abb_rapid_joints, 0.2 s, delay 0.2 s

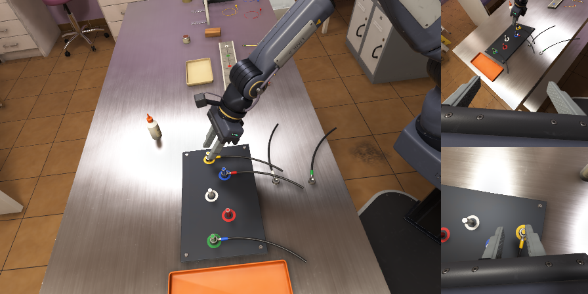R joints 47 34 17 88 141 -20 10, 542 -531 73, 51 -17 -84, -34 -94 -1, 33. L joints -28 4 -9 115 38 40 74, 404 5 308, 28 -75 -60, -93 -6 -36, 110. Torso joints 533. Camera 764 -116 654, -33 -54 -78, -77 63 -11
T_ROB_R: MoveAbsJ [46.8,33.6,16.5,87.7,141.2,-20.5,9.7], vmax, fine, tool0;
T_ROB_R: g_MoveTo 33.5;
T_ROB_L: MoveAbsJ [-27.7,3.9,-9.0,115.2,38.0,39.5,74.0], vmax, fine, tool0;
T_ROB_L: g_MoveTo 110.0;
Set_torso [533.1];

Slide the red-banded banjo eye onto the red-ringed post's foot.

T_ROB_R: MoveAbsJ [34.7,32.1,6.2,94.6,134.8,-15.9,23.9], vmax, fine, tool0;
